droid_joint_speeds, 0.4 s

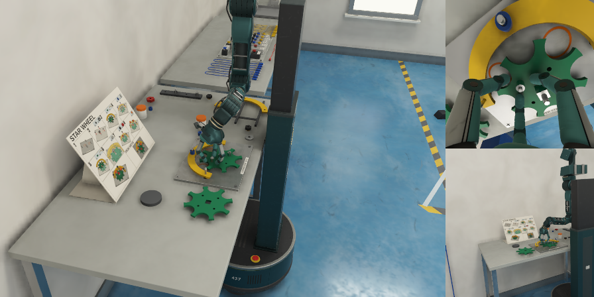R joints -93 -8 109 -36 -82 -118, 128 284 46, 0 0 -100, -87 -50 0, 42, tips 0 -29 152, 25 15 152, -25 15 152. Torso joints 820. Base. Camera -228 1664 1053, 18 -81 -56, -97 -23 2

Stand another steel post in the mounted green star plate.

[0.10, 0.04, 0.24, 0.03, -0.22, -0.19, 0.72, 0.000, 0.000, 0.000, 0.000, 0.000, 0.000, 0.000, 0.000, 0.000, 0.000, 0.000, 0.000, 0.000]
